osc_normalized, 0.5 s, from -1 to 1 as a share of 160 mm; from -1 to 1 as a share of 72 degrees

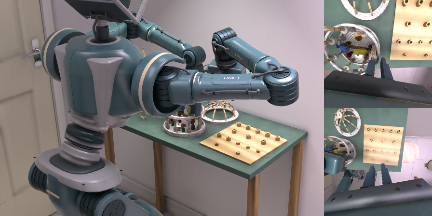R 351 -225 208, 22 6 -97, 26 -97 0, 18. L 370 -68 98, 1 -1 -100, -25 -97 0, 15. Base. Camera -906 -1119 864, 66 63 -41, 68 -73 -4

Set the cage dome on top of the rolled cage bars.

[0.000, 0.000, 0.000, 0.000, 0.000, 0.000, 0.68, 0.077, 0.012, 0.387, 0.000, 0.000, 0.000, 0.72, 0.000, 0.000, 0.000]
